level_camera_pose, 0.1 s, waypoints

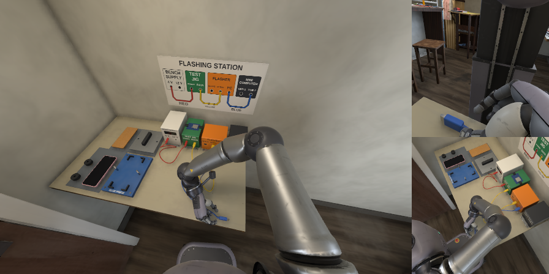R 36 587 125, 66 74 -12, -18 0 -98, 14, tips 12 21 104, 13 58 105, 6 36 62, -8 34 56. Base. Camera 622, 0 75 67, 100 0 0
R509647281566574488482500402014t500500500i500500500m500500500r500500500 B500500500

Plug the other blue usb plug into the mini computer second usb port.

R514649280565575489483501402014m500501500 B499500500
